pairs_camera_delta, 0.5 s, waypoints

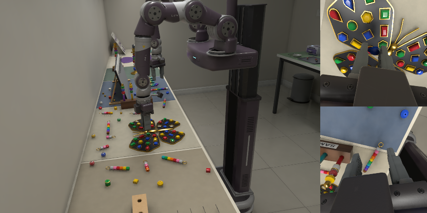R -14 -189 1577, 7 92 40, 83 -27 48, 50. L -64 90 1132, 7 92 39, -42 -33 85, 23. Base. Camera 599, -6 -92 -40

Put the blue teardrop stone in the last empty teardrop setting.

R: position x=+0 y=+0 z=+1 rotation rx=-0.1 ry=+0.0 rz=-0.1 | L: position x=-51 y=-38 z=+128 rotation rx=-0.5 ry=-13.4 rz=-5.2 grip=-3
